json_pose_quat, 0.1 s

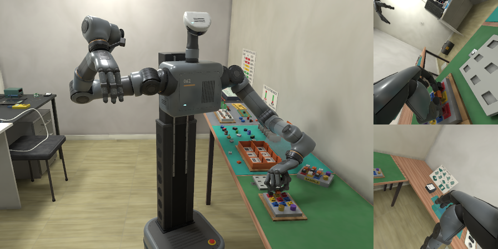R 352 -458 434, 0 0 -100, 100 0 0, 96, tips 17 -13 122, 29 106 123, 6 107 125, -18 107 121. L 579 102 41, 35 -23 -91, 23 96 -16, 4, tips 17 -30 108, 25 -57 109, 6 -44 66, -13 -42 58. Base. Camera 1222 -658 644, -83 45 -34, 47 88 2
{"right": {"position": [0.352, -0.458, 0.434], "rotation": [0.000, -0.707, -0.707, 0.000], "gripper": 0.096, "thumb": [0.017, -0.013, 0.122], "index": [0.029, 0.106, 0.123], "middle": [0.006, 0.107, 0.125], "ring": [-0.018, 0.107, 0.121]}, "left": {"position": [0.579, 0.102, 0.041], "rotation": [0.188, 0.098, 0.972, -0.099], "gripper": 0.004, "thumb": [0.017, -0.030, 0.108], "index": [0.025, -0.057, 0.109], "middle": [0.006, -0.044, 0.066], "ring": [-0.013, -0.042, 0.058]}, "base": [0.000, 0.000, 0.000]}

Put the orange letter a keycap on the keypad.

{"left": {"position": [0.580, 0.102, 0.037], "rotation": [0.189, 0.095, 0.972, -0.099], "gripper": 0.000, "thumb": [0.019, -0.035, 0.106], "index": [0.025, -0.053, 0.107]}}
